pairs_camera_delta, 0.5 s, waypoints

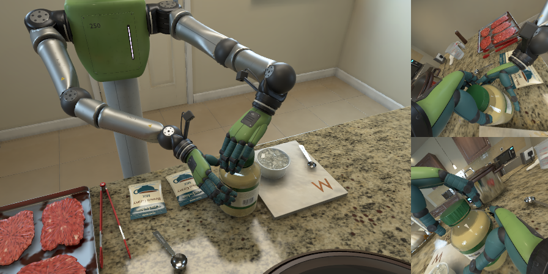R 79 109 837, 94 31 15, -5 56 -82, 96, tips 15 -27 114, 21 120 115, 4 121 116, -13 121 113, -28 116 93. L 84 51 795, -3 79 61, 73 -40 55, 84, tips 15 3 124, 21 -96 125, 4 -96 125, -13 -96 122, -28 -96 107. Camera 693, 0 -80 -61

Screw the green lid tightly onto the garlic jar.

R: position x=+2 y=+0 z=+2 rotation rx=+1.6 ry=-3.4 rz=+3.0 thumb thumb_x=+1 thumb_y=-1 thumb_z=+0 index index_x=+0 index_y=+0 index_z=-1 middle middle_x=+0 middle_y=+0 middle_z=+0 ring ring_x=+0 ring_y=+0 ring_z=+0 little little_x=+0 little_y=+1 little_z=-1 | L: position x=-3 y=-5 z=-6 rotation rx=+0.9 ry=-32.1 rz=-24.9 grip=-1 thumb thumb_x=+0 thumb_y=+0 thumb_z=+0 index index_x=+0 index_y=+0 index_z=+0 middle middle_x=+1 middle_y=-1 middle_z=+0 ring ring_x=+0 ring_y=+0 ring_z=+0 little little_x=+0 little_y=-1 little_z=+0
